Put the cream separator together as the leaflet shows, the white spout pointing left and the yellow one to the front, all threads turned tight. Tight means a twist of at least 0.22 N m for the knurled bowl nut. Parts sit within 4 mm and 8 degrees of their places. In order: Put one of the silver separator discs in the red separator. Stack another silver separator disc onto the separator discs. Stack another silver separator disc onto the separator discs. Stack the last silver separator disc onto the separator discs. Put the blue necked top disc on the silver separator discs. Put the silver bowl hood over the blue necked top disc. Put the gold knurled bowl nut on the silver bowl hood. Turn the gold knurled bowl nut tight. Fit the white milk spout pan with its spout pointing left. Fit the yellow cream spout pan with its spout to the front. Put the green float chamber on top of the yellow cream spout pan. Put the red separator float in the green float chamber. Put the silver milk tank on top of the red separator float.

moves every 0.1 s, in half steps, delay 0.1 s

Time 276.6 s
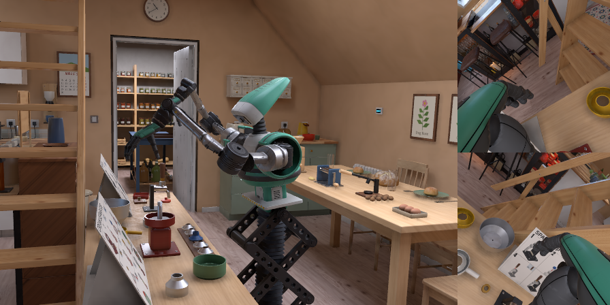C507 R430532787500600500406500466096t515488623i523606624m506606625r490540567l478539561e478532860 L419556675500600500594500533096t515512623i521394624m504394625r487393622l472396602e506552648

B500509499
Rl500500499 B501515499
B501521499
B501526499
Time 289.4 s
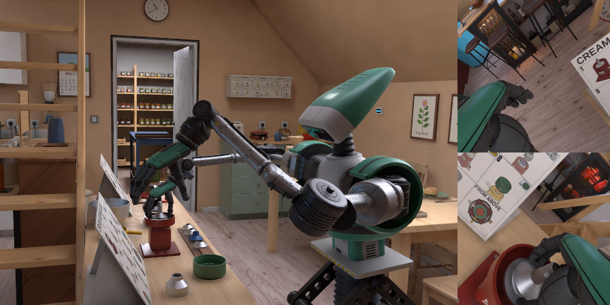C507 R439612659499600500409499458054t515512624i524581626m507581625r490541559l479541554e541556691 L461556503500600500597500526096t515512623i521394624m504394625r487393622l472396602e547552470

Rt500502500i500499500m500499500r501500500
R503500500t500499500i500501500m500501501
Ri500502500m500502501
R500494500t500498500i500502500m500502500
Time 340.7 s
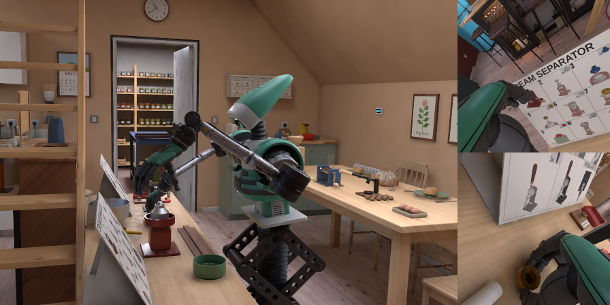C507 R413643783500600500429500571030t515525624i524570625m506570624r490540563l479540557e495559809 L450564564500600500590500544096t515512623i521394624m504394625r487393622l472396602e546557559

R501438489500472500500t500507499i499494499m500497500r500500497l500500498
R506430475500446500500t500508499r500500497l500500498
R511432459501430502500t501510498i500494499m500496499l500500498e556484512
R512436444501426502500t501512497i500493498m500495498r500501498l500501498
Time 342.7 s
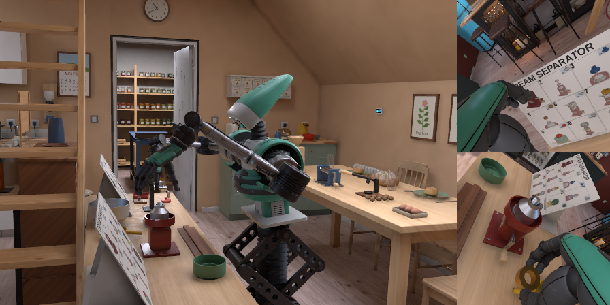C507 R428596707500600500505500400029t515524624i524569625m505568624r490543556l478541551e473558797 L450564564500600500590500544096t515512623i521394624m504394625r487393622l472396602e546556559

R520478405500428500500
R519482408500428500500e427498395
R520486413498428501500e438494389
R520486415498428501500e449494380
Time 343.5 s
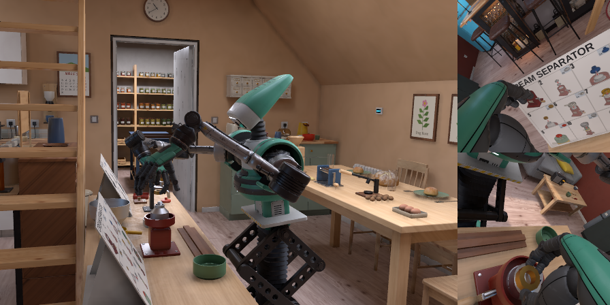C507 R436589670500600500591500458029t515524624i524569625m505568624r490543556l478541551e446557750 L450564564500600500590500544096t515512623i521394624m504394625r487393622l472396602e546556559

R510512461498438501500e501494408
R507514477500450503500e506482439
R503508490500468503500e505478468
R502502499
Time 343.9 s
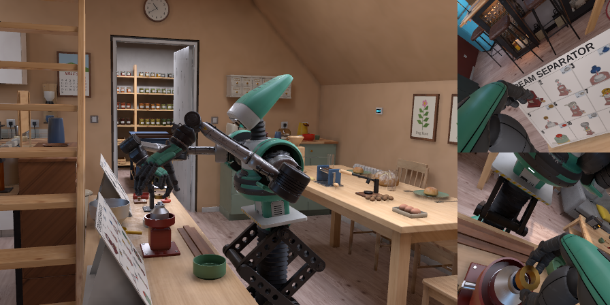C507 R438591661500600500600500503029t515524624i524569625m505568624r490543556l478541551e446555731 L450564564500600500590500544096t515512623i521394624m504394625r487393622l472396602e546556559

hold
hold
hold
hold
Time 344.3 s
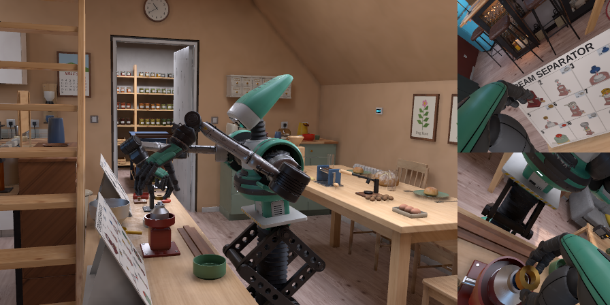C507 R438592661500600500600500508029t515524624i524569625m505568624r490543556l478541551e446554729 L450564564500600500590500544096t515512623i521394624m504394625r487393622l472396602e546556559

R502498499
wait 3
R502508499
R503518498e500498500
R503520500e498494501
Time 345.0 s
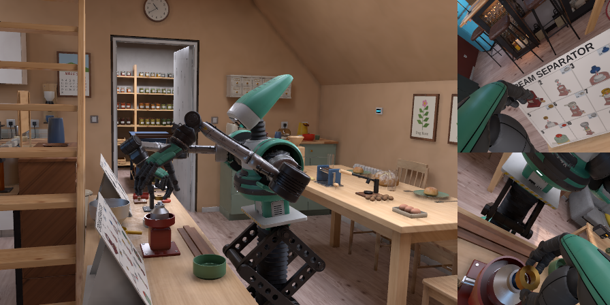C507 R438592660500600499600500508029t515524624i524569625m505568624r490543556l478541551e446554729 L450564564500600500590500544096t515512623i521394624m504394625r487393622l472396602e546556559

R501516502e498494501
R500512500e499498498
Rt501513497i498490498m501495499
hold
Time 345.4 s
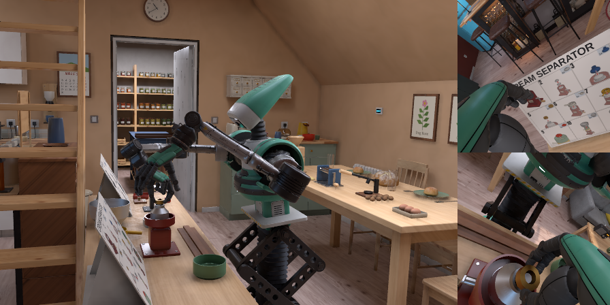C507 R438596660500600500600500508029t515525624i525570625m505568624r490543556l478541551e446553730 L450564564500600500590500544096t515512623i521394624m504394625r487393622l472396602e546556559

R498504501
R498504501500502500500t501515496i498489497m500494498
R498502501500512500500t502518496i498488497m500493498
R498498501500528500500
R498498501500550500500
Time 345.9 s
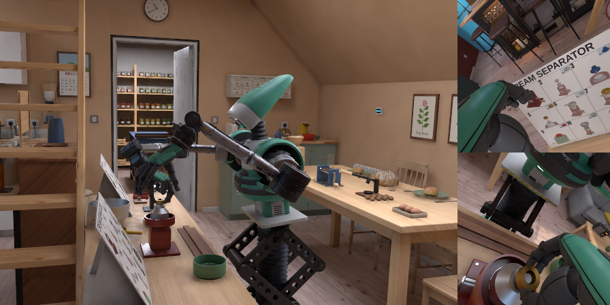C507 R438596660500600500600500505029t514525624i524569625m506568625r490543556l478541551e446553731 L450564564500600500590500544096t515512623i521394624m504394625r487393622l472396602e546557559

R497498500502568499500t503518495m500492497e498502565
R496498501500588500500
R496498501499604498500e507494602
R496496501499612498500
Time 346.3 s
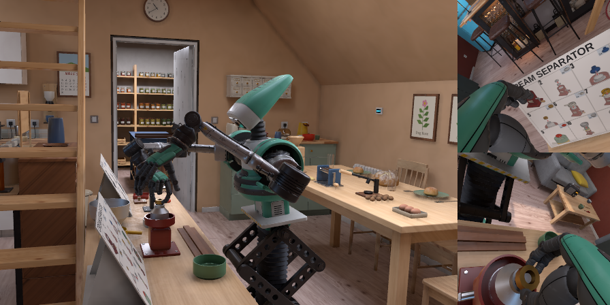C507 R438596660500600501591501458028t515525624i524570625m506568625r490543556l478541551e445554743 L450564564500600500590500544096t515512623i521394624m504394625r487393622l472396602e546557559

R497496500499612498500e520478594
R497496500497606500500
R499494498497600500500e526444559
R500494497497594500500
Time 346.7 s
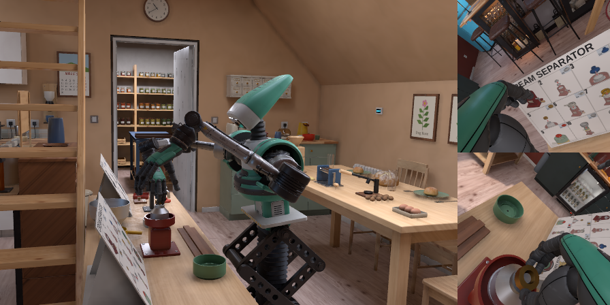C507 R438596661500600501532501405028t515525624i524569625m506567624r490543556l478541551e449550763 L450564564500600500590500544096t515512623i521394624m504394625r487393622l472396602e546557559

R500494497497590500500t501519495m500494498
R502494496499588498500e514442499
R502494493499588498500e510438477
R502494493499588498500e506440459
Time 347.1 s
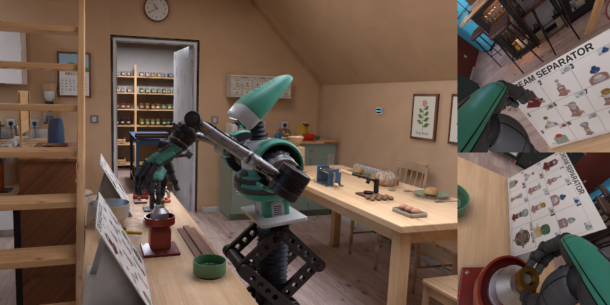C507 R438596661500600500465500406029t514524624i524568625m506566624r490543556l478541551e454537768 L450564564500600500590500544096t515512623i521394624m504394625r487393622l472396602e546557559

R502494493499594498500
R501494492500604497500t507521495m500495498
R503496490502612499500e493464398
R503496490502614499500e499468386
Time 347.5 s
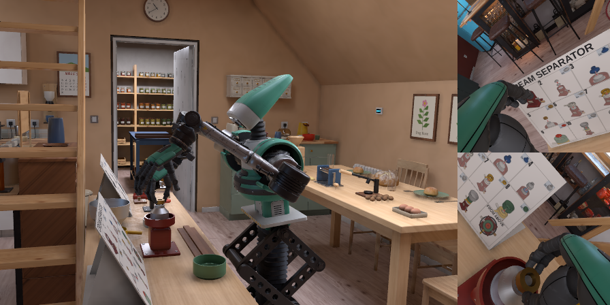C507 R438596661501600500413501451029t510523624i524567625m506566624r490543556l478541551e453527757 L450564564500600500590500544096t515512623i521394624m504394625r487393622l472396602e546556559

R504496489502614499500t510521495e502482384
R504498489502614499500e504496389
R504498489500612497500e506508398
R503498490500612497500t511521494i498490497m500493497e506518411
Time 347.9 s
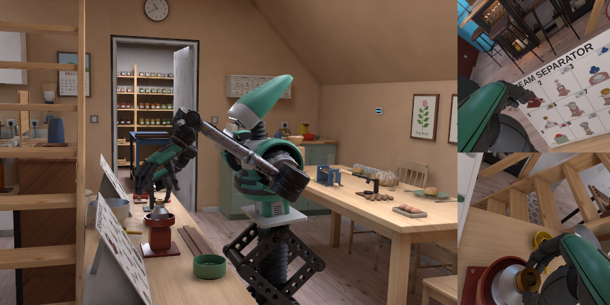C507 R438596662500600499405500532029t510524624i524567625m506568625r490543556l478541551e454523735 L450564565500600500590500544096t515512623i521394624m504394625r487393622l472396602e546557559

R503500490502614496500e511518417
R503500490502614496500t512519495e521506423
R500500490502600496500e514514443
R501500492499582496500e509512460
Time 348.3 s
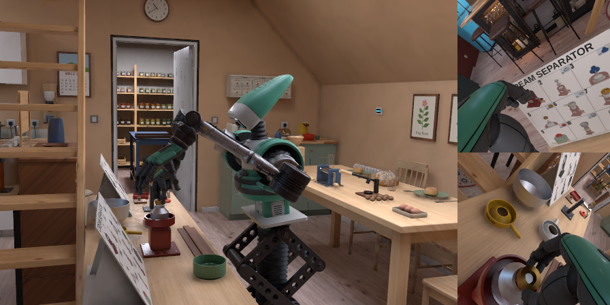C507 R438596662499600500460500592029t513526624i523570625m505569624r490543556l478541551e456525718 L450564564500600500590500544096t515512623i521394624m504394625r487393622l472396602e546557559

R499500493499554496500t507517495i498485496m501491497e518490471
R497500492499524498500
R497500492499506498500t504517495m501491498
hold
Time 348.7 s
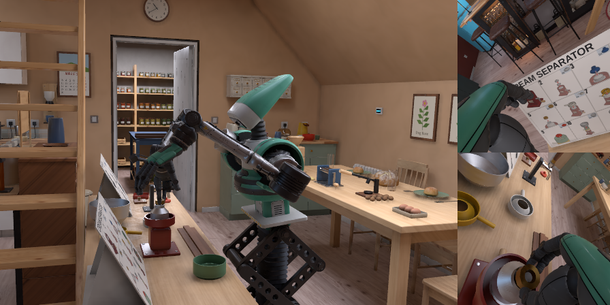C507 R439596661499600500501500600029t516526624i523571625m506569624r490543556l478541551e459524712 L450564564500600500590500544096t515512623i521394624m504394625r487393622l472396602e546556559

R496500498500500500500
hold
R498500497
hold
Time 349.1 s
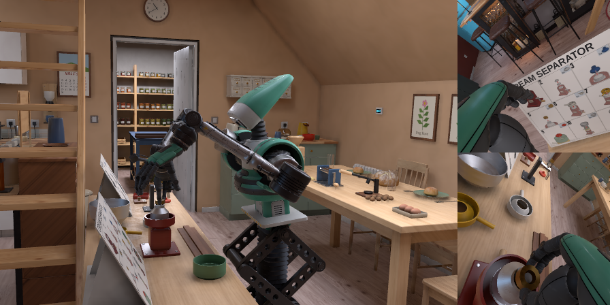C507 R439596661498600501501499600029t515525624i523570625m506568625r490543556l478541551e459524712 L450564564500600500590500544096t515512623i521394624m504394625r487393622l472396602e546556559

hold
R498500494499492496500t502510498i499492499m500495499
R498500494499480496500t500501500i500499500m500499500e492508506
R498500494499458498500t500499500i500501500m500501500
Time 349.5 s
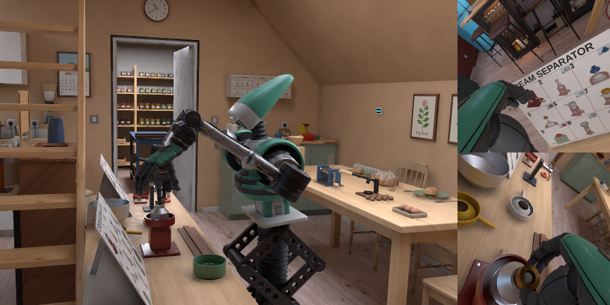C507 R439596661499600501497499600030t515525624i523571626m506569625r490543556l478541551e459524712 L450564564500600500590500544096t515512623i521394624m504394625r487393622l472396602e546556559

R499500493497432500500t500498500i500501500m500501500
R501500494500406500500t500498500i500501500m500501500e503470536
R503498498500390500500t500497500i500501500m500501499
R503498498500382500500t500497500i500502500m501501499
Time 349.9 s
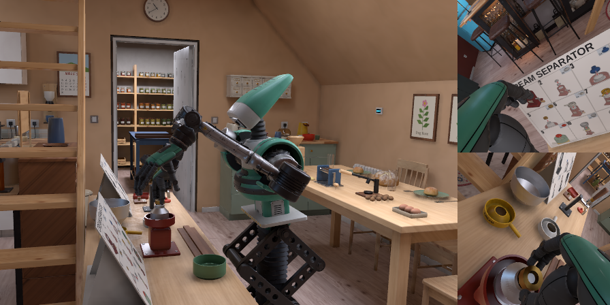C507 R438596661499600500445500584035t515523624i523573626m506573626r490543556l478541551e458521717 L450564564500600500590500544096t515512623i521394624m504394625r487393622l472396602e546556559

R503496498501380502500i500501500
R502498499500380503500
R500496500500382503500e491502609
R500498503500382503500m500499500
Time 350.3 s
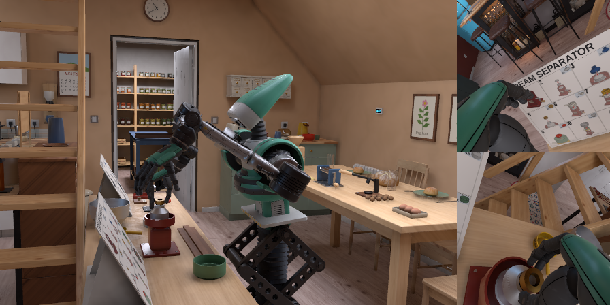C507 R438596660501600500401501510039t515521624i523575626m506574625r490543556l478541551e456518735 L450564564500600500590500544096t515512623i521394624m504394625r487393622l472396602e546556559

R498498504500384503500t500498500r500498504l500499501e497528612
R498500504500394503500m500500501r500499503l501498505
R495500504498402501500m500501500
R497500502498410501500r500500502e500540558
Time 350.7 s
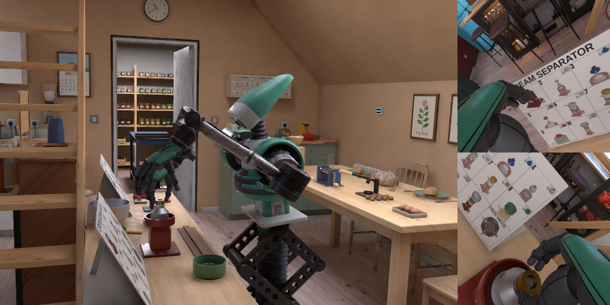C507 R439596661500600501425500433040t515519624i523575626m506574625r490542559l479540554e456523757 L450564564500600500590500544096t515512623i521394624m504394625r487393622l472396602e546556559

R494500502498416501500l500500503
R494502502500422500500r500500502l500500502
R496502501500422500500r500500502l500500502e486546508
R497502500500418500500r500500502
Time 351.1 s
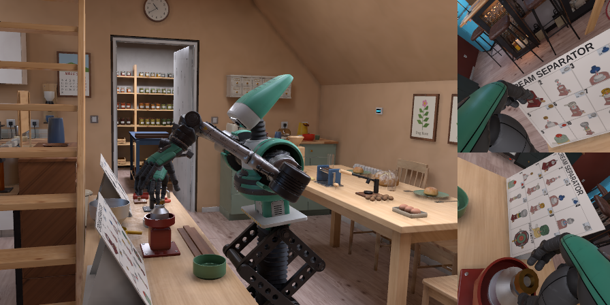C507 R439596661500600500478500402041t515519624i523575626m506575625r490542561l478539557e455532766 L450564564500600500590500544096t515512623i521394624m504394625r487393622l472396602e546556559

R497502500500416500500r500500502
R498502501500406500500r500500502l501500501e473554460
R501502502501392502500
R502502499501384502500r500499501
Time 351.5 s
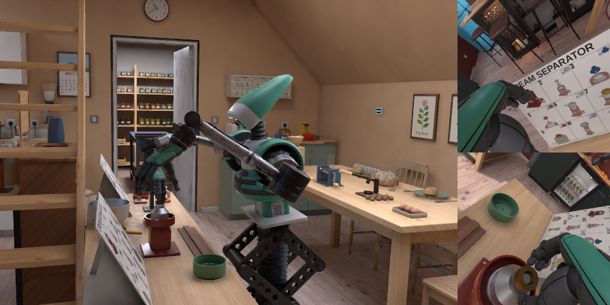C507 R438596661500600500544500410041t515519624i523575626m506575625r490542564l479539559e450543762 L450564564500600500590500544096t515512623i521394624m504394625r487393622l472396602e546557559

R503504498501380502500r500499501e481524395
R503502498501380502500r500499501
R504500499501382502500r500499501e500502383
R503502500501396502500
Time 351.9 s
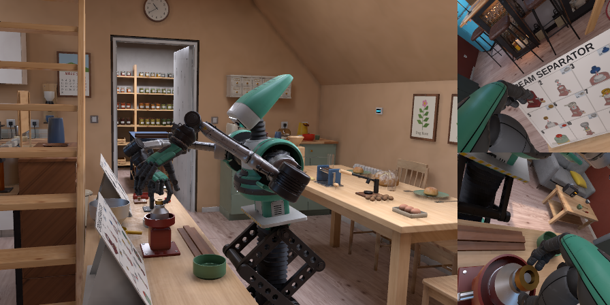C507 R438596660500600499597499477041t515519624i523575626m506575625r490541565l479539559e446549741 L450564564500600500590500544096t515512623i521394624m504394625r487393622l472396602e546556559

R501500502501416502500r500500501
R501502502502448503500
R500500500502478503500
hold
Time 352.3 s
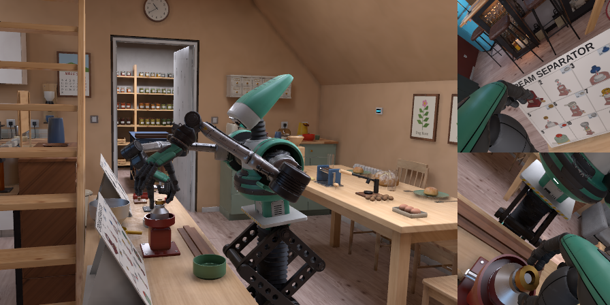C507 R439596660501600499596499528041t515519624i523575626m506575625r490540566l479539559e447550726 L450564564500600500590500544096t515512623i521394624m504394625r487393622l472396602e546556559

hold
hold
R501500502
R501500502500504500500t500504500i501495499m500497500
R498500501500510500500t500509500i501489499m500491500
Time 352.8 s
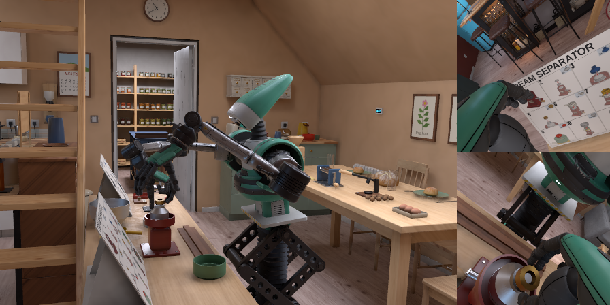C507 R439596660500600500596500528041t515519624i523574626m506575625r490540566l479539559e447550725 L450564564500600500590500544096t515512623i521394624m504394625r487393622l472396602e546556559

R500498500500522500500t500511500i500489500m500489501e497494515
R500498500500546500500t500502500i499500500m500501500
R496500501500572500500t501510497i498497498m500501498r500500498l500500498
R496500501499596498500t502515495i498494497m500498497r500500497e493498587
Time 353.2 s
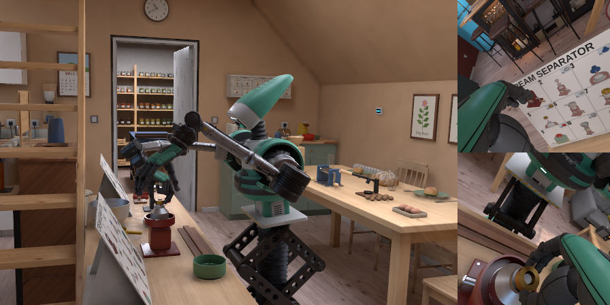C507 R439596660500600500600500503032t514523625i524570626m507570626r490540566l479539559e446549729 L450564564500600500590500544096t515512623i521394624m504394625r487393622l472396602e546556559

R498498501499612498500t503514496i499492498m500495498r500500497l501500497
R500496503499618498500t503514497i499490498r500500497e510482617
R498494501499618498500t503515497m499495499r500500497l501500498
R500494500499616498500t503515496r500500497l500500498
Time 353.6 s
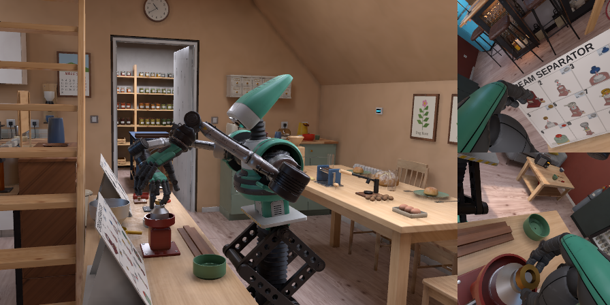C507 R438597661500600501571501429029t514526624i524571625m506569624r490540562l479539556e446548750 L450564564500600500590500544096t515512623i521394624m504394625r487393622l472396602e546556559

R502494499497610500500t503518495i498487497m500493498r500500497l500500498e530450573
R503492498497596500500i498487497l500500498
R503492495497584500500r500501497l500501498e530420519
R503492495497580500500
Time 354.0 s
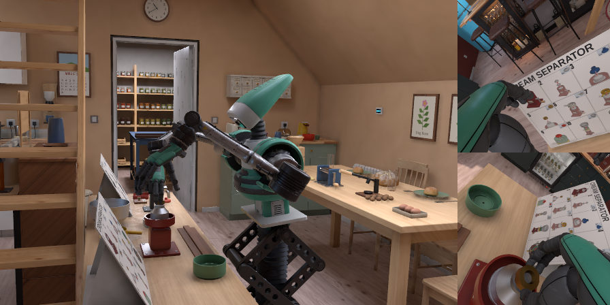C507 R438597661500600500502500400028t514525624i524569625m506567624r491540559l479540553e452539765 L450564564500600500590500544096t515512623i521394624m504394625r487393622l472396602e546556560

R503492495499578498500
R505492493499576498500t505521494m500496499r499501499l500501499e519440472
R505494493500578500500e501478472
R504494492500592500500e483504460
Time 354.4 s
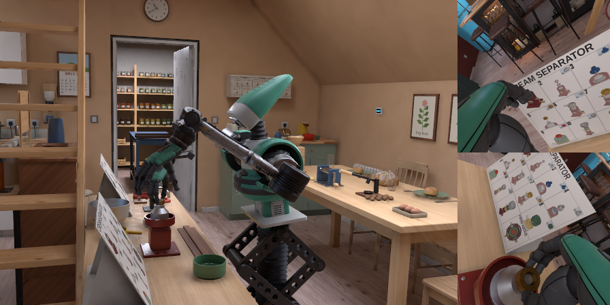C507 R438597662501600500447501415028t511524624i524568625m506567624r490541557l479541552e458523764 L450564564500600500590500544096t515512623i521394624m504394625r487393622l472396602e546556559

R504494492499608498500t508521495r500501499l500501499e484494431
R504494489499616498500e493472401
R504496489502618499500e500470383
R504496489502618499500t510521495r500501500e504482379
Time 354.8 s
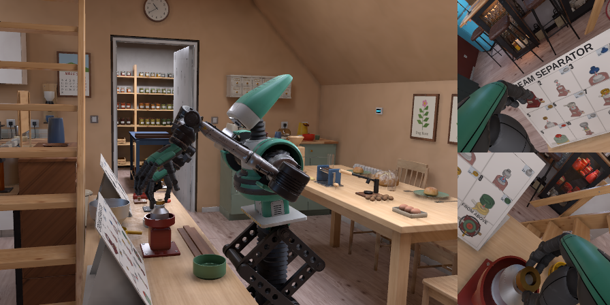C507 R438597662501600499402501479028t511524624i524568625m506567624r490542556l478542551e455522751 L450564565500600500590500544096t515512623i521394624m504394625r487393622l472396602e546556560

R504496489502620499500e507496383
R503498488503620498500e509508391
R503498488502620496500e513512400
R501498489500620497500e511522414
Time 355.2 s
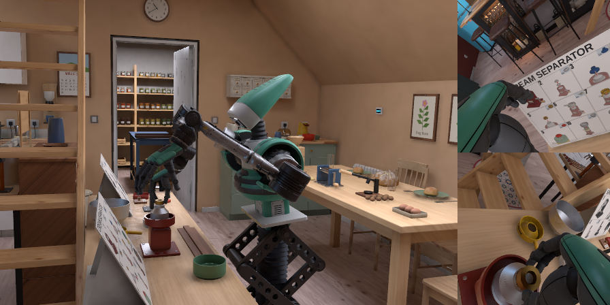C507 R438596662500600499421500562028t512526624i524570625m506569624r490543556l478542551e456520728 L450564565500600500590500544096t515512623i521394624m504394625r487393622l472396602e546556559

R500500490500616497500t510518495i498486497m500492498e504534433
R498500491502600496500e495542455
R499500493502578496500e509514463
R498500494500544497500e517490474
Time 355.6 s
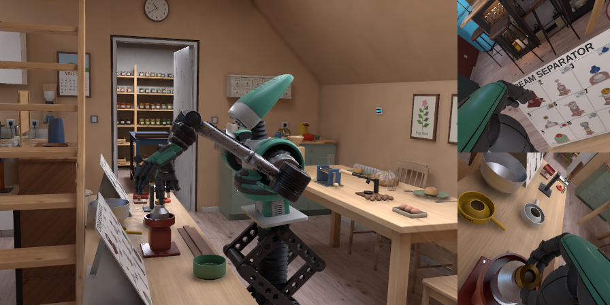C507 R439596661500600500488500599028t516527624i524571626m506569625r490543556l478542551e457526715 L450564564500600500590500544096t515512623i521394624m504394625r487393622l472396602e546556559

R498500494499516498500
hold
Rt503517495i498484496m500493498
R497500500500500500500
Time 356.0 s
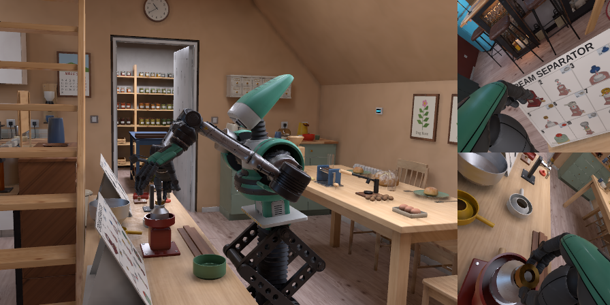C507 R439596661500600500501500600028t517526624i524572626m506568625r490543556l478542551e459524712 L450564564500600500590500544096t515512623i521394624m504394625r487393622l472396602e546556559

hold
hold
hold
R498500497499492498500t502516496i499486497m501496499
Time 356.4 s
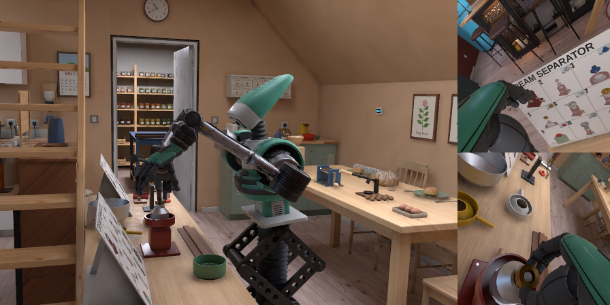C507 R439596661500600501501499600028t517526624i523571626m505567624r490543556l478542551e459524712 L450564564500600500590500544096t515512623i521394624m504394625r487393622l472396602e546556559

R499500496499480498500t501508499i499494499m500498500e493506508
R496500495497458500500t500499500i500501500m500501500
R496500495498432501500
R498498494498406501500t501498500i500501500m500501500e505468532
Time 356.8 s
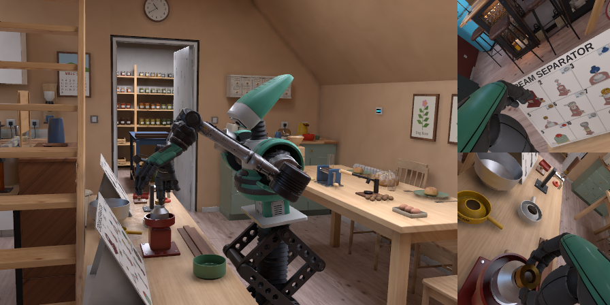C507 R439596661500600499480501598031t516525625i523573626m505569625r490543556l478542551e458524714 L450564564500600500590500544096t515512623i521394624m504394625r487393622l472396602e546556559

R499498496501390502500t501498500i500501500m500501500e497474554
R500498497501382502500t500496500i500503500m500502500
R500498497501380502500t499495500m501503500r500498503l500498503
R499496498500380503500i500501500r500498506l500499503e493486595
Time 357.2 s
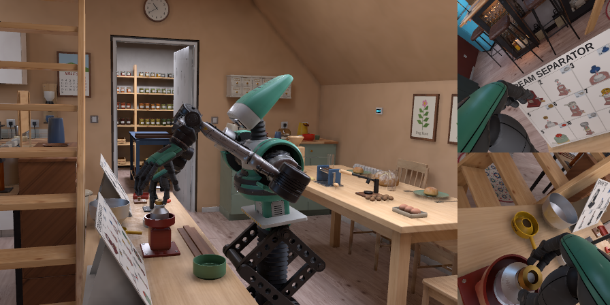C507 R438596661500600500415500553038t517522624i524575626m505574625r490543556l478542551e457519725 L450564564500600500590500544096t515512623i521394624m504394625r487393622l472396602e546557559

R500496500500380503500t499498500m502501500r500498506l501498506
R500498503500382503500i500499499m501500500r500500502l500499504e495512613
R498500504500384503500t499500500r500500502l500500503
R498500504500392503500r500499503l500500502e500536600
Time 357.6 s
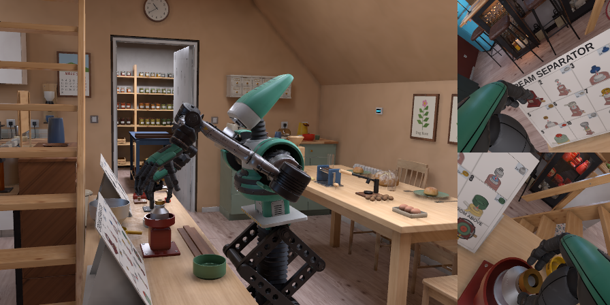C507 R439596661500600500405500467041t516519624i524575625m506575625r490541562l478540557e456519746 L450564564500600500590500544096t515512623i521394624m504394625r487393622l472396602e546556559

R497500502500400503500
R497500502498410501500r500500502
R494498502500418500500r500500502l501500501
R494500502500424500500e492540522
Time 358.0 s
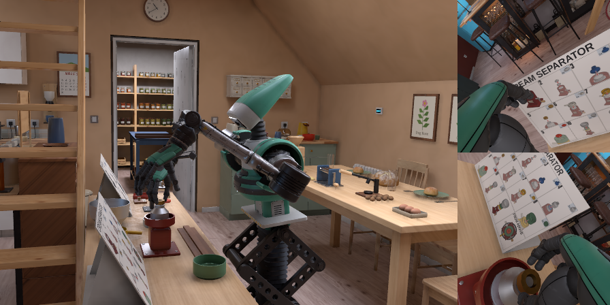C507 R439596661500600500451500413041t515519625i524575625m506575625r490540565l478540558e456527764 L450564564500600500590500544096t515512623i521394624m504394625r487393622l472396602e546556559

R496502501500424500500e487542510
R496502501500420500500l500499501
R498502501500416500500
R498502501501408502500e474554464
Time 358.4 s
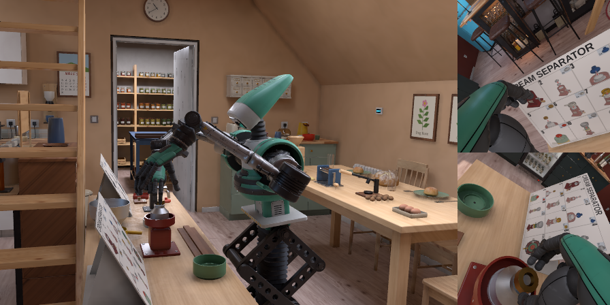C507 R439596661500600500507500400041t515519625i524575625m506575625r490540566l479539560e453537766 L450564564500600500590500544096t515512623i521394624m504394625r487393622l472396602e546556559

R500502500501394502500
R502502499500384500500e473538414
R503502498500380500500
R503502498500380503500e489512389
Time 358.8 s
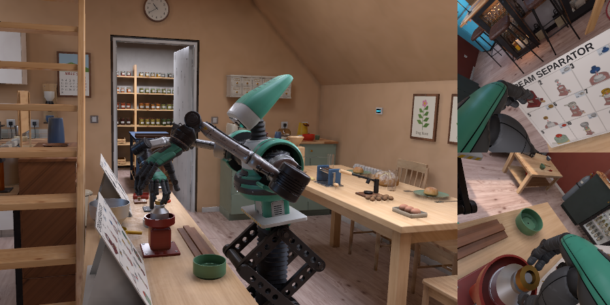C507 R438596661500600500576500435041t515519625i524575625m506575625r490540566l479539560e447547754 L450564564500600500590500544096t515512623i521394624m504394625r487393622l472396602e546556559

R504502499500380503500
R503500500501394502500
R503502500502414503500e509496421
R501502502502446503500
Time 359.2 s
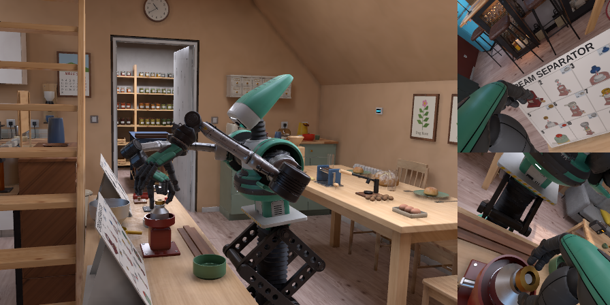C507 R439596661501600499599499511041t515519625i524575625m506575625r490540566l479539560e446550732 L450564564500600500590500544096t515512623i521394624m504394625r487393622l472396602e546556559

R498500501502476503500
hold
hold
R500500500500502500500t500501500m500499500
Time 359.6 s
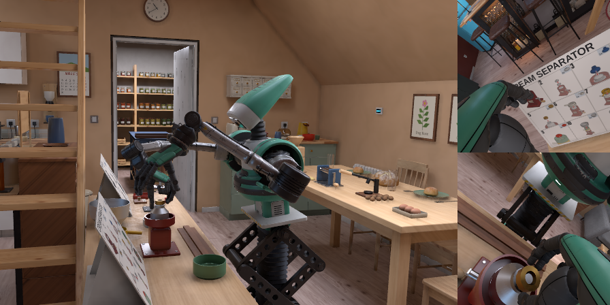C507 R438596661500600500596500529041t515519625i524575625m506575625r490540566l479539560e447549725 L450564564500600500590500544096t515512623i521394624m504394625r487393622l472396602e546557559

R500500500500508500500t500507500i500495500m500494500
R500500500500520500500t500512500i500489500m500488500
R501498502500542500500i500489500m500493500
R500498503500566500500t500501500i500499500m500499500e492500557
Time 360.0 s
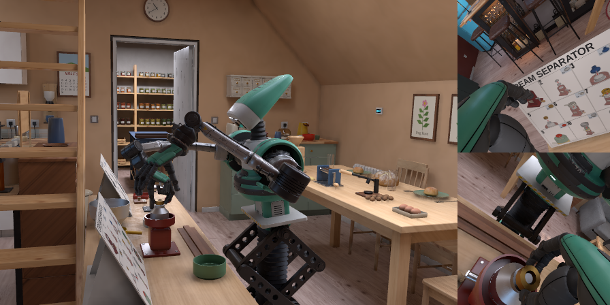C507 R439596660500600500598500518030t515524625i524570626m506568626r490540566l479539560e447549727 L450564564500600500590500544096t515512623i521394624m504394625r487393622l472396602e546557559

R497500502500592500500t502509497i499498499m500497498r500501499l500500499e493494582
R497498502499610498500t504517495i498494498m500493497r500500497l501500497
R497498502499618498500t504522494i498490498m499490496e508488613
R498496501499618498500i499490497r500500497l501501497
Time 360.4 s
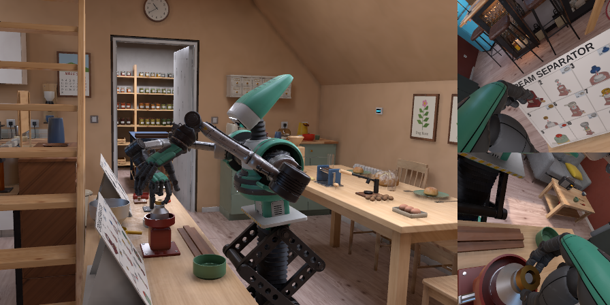C507 R438597661500600500587501450029t514525624i524570626m507568626r490540565l479539558e446549743 L450564564500600500590500544096t515512623i521394624m504394625r487393622l472396602e546556559

R498494501499616498500i499489497m499489496r500500497l501500497e526464597
R500494500497612500500r500500497l500500498
R502494499497600500500r500500497l500500498e531440552
R503492498497586500500e531424526
